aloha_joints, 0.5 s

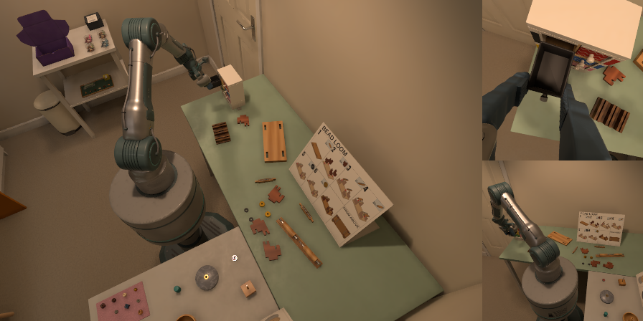R joints -30 48 93 -34 33 -95, 623 260 156, 31 -18 -93, -45 -89 2, 55. Torso joints 264. Base. Camera -147 -691 1164, 39 41 -82, 61 -78 -10
[-0.531, 0.832, 1.620, -0.595, 0.582, -1.658, 0.61, 0.264, 0.000, 0.000, 0.000]

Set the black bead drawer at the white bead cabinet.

[-0.505, 0.851, 1.577, -0.567, 0.592, -1.713, 0.51, 0.264, 0.000, 0.000, 0.000]
